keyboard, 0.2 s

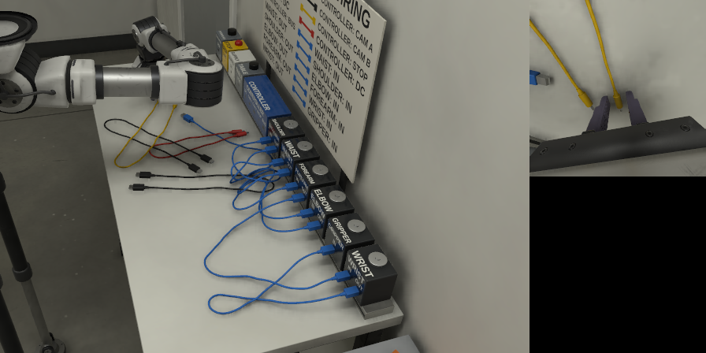R -248 882 1402, 5 98 20, -97 0 23, 30. Base. Camera 1696, 4 64 77, 100 -6 0

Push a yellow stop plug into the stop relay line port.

> x30
